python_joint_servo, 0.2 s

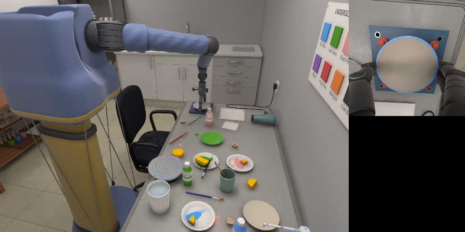R joints 77 49 -108 71 -60 1 109, 810 -526 767, -1 0 -100, 100 8 -1, 146, tips 0 -85 178, 15 84 179, -15 84 179. Torso joints 841. Base. Camera -872 -892 1605, 82 30 -48, 33 -94 -4
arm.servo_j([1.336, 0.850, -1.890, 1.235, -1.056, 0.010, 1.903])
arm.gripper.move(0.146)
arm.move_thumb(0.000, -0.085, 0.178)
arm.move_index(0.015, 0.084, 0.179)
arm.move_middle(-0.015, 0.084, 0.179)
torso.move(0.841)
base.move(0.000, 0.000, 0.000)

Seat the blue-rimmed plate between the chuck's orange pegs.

arm.servo_j([1.336, 0.851, -1.890, 1.236, -1.056, 0.009, 1.904])
arm.gripper.move(0.149)
arm.move_thumb(0.000, -0.087, 0.178)
arm.move_index(0.015, 0.086, 0.179)
arm.move_middle(-0.015, 0.086, 0.179)
